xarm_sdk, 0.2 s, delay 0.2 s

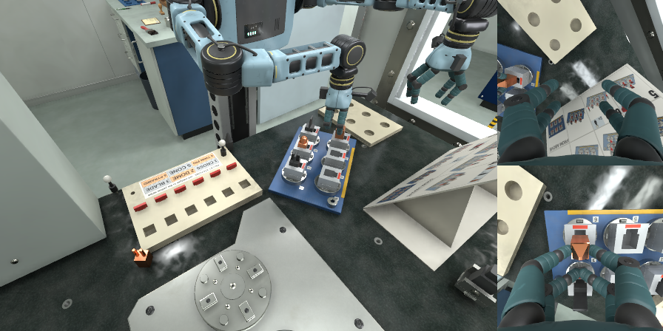R 465 21 96, 8 5 -100, 52 -85 0, 18, tips 19 -17 130, 19 17 131, -19 5 127, -19 -6 127. L 600 201 200, 0 0 -100, 66 75 0, 60, tips 19 38 131, 19 -38 131, -19 -38 131, -19 38 131. Base. Camera 819 -531 548, -59 39 -71, 57 82 -2
right.set_servo_cartesian([464.6, 20.6, 96.4, 180.0, -5.7, 31.2])
right.set_gripper_position(140)
right.move_thumb(19.0, -17.1, 130.0)
right.move_index(18.6, 17.5, 130.9)
right.move_middle(-18.6, 4.6, 126.5)
right.move_ring(-18.6, -5.9, 126.6)
left.set_servo_cartesian([600.4, 201.5, 199.8, 179.8, -0.1, 138.8])
left.set_gripper_position(455)
left.move_thumb(18.6, 37.9, 130.5)
left.move_index(18.6, -38.1, 130.8)
left.move_middle(-18.6, -38.3, 130.9)
left.move_ring(-18.6, 38.1, 130.8)
base.move(0.0, 0.0, 0.0)

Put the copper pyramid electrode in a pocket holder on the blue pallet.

right.set_servo_cartesian([469.3, 22.9, 96.0, 179.7, 0.4, 31.2])
right.set_gripper_position(30)
right.move_thumb(18.0, 2.9, 122.0)
right.move_index(19.6, -14.5, 112.9)
right.move_middle(-18.6, -12.1, 116.8)
right.move_ring(-18.6, 10.4, 117.1)
left.set_servo_cartesian([600.2, 201.8, 199.8, 179.8, -0.1, 138.8])
left.set_gripper_position(452)
left.move_thumb(18.6, 38.2, 130.5)
left.move_index(18.6, -38.2, 130.8)
left.move_middle(-18.6, -39.3, 130.9)
left.move_ring(-18.6, 38.3, 130.8)
base.move(0.0, 0.1, 0.0)
